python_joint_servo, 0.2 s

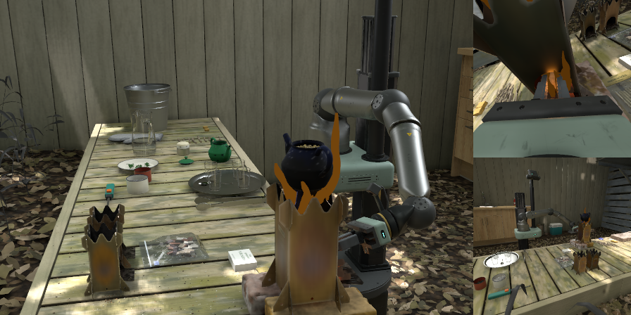R joints -98 76 -25 55 -59 65 140, 287 693 170, 96 7 -26, -1 -96 -28, 17. Torso joints 309. Base. Camera 662 1678 679, -16 -95 -28, -98 18 -2
arm.servo_j([-1.715, 1.334, -0.430, 0.961, -1.033, 1.126, 2.441])
arm.gripper.move(0.017)
torso.move(0.309)
base.move(0.000, 0.000, 0.000)

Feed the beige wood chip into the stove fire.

arm.servo_j([-1.708, 1.396, -0.458, 0.885, -1.042, 1.189, 2.439])
arm.gripper.move(0.014)
